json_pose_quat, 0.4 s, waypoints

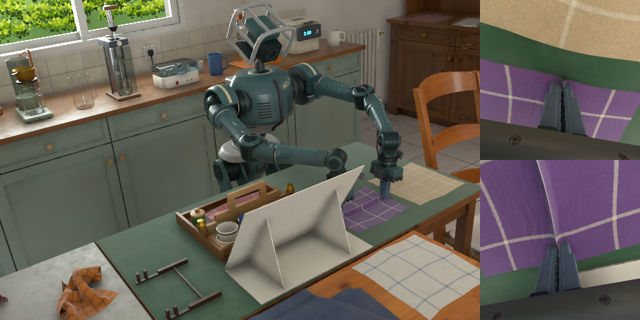R 609 -117 14, 1 3 -100, 100 -4 1, 2. L 614 99 14, -1 -8 -100, 100 -3 0, 2. Base. Camera 1696 -1132 901, -78 47 -41, 54 83 -9
{"right": {"position": [0.609, -0.117, 0.014], "rotation": [0.008, -0.721, -0.693, -0.012], "gripper": 0.002}, "left": {"position": [0.614, 0.099, 0.014], "rotation": [0.027, 0.716, 0.697, -0.030], "gripper": 0.002}, "base": [0.000, 0.000, 0.000]}

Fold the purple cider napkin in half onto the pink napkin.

{"right": {"position": [0.609, -0.117, 0.029], "rotation": [0.009, -0.721, -0.693, -0.012], "gripper": 0.000}, "left": {"position": [0.614, 0.099, 0.029], "rotation": [0.026, 0.715, 0.697, -0.031], "gripper": 0.000}}
